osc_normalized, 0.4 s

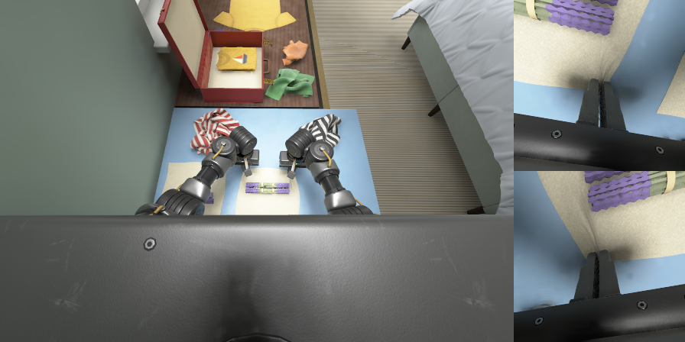R 467 -142 813, -4 0 -100, 4 100 0, 3. L 477 46 813, -4 0 -100, 4 100 0, 4. Base. Head 0 66. Camera 108 0 1618, 41 0 -91, 0 -100 0

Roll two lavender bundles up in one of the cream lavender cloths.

[0.005, 0.027, 0.000, 0.002, 0.007, 0.001, 0.99, 0.003, -0.026, 0.000, -0.001, 0.009, 0.001, 0.97, 0.000, 0.000, 0.000, 0.000, 0.000]
